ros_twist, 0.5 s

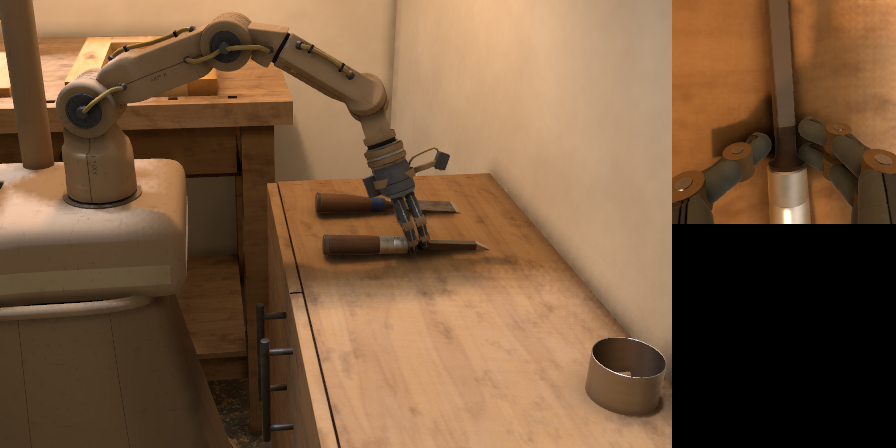R 529 -149 17, 31 -31 -90, -1 -95 32, 17, tips 0 -15 120, 10 16 121, -10 16 122. Camera 230 -1234 570, 15 89 -43, 99 -15 2

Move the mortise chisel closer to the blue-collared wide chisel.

twist: {linear: {x: -0.006, y: 0.008, z: 0.092}, angular: {x: 0.04, y: -0.05, z: -0.01}}
gripper: {position: 0.066}
thumb: {thumb_x: 0.000, thumb_y: -0.047, thumb_z: 0.005}
index: {index_x: 0.000, index_y: 0.048, index_z: 0.003}
middle: {middle_x: 0.000, middle_y: 0.049, middle_z: 0.001}
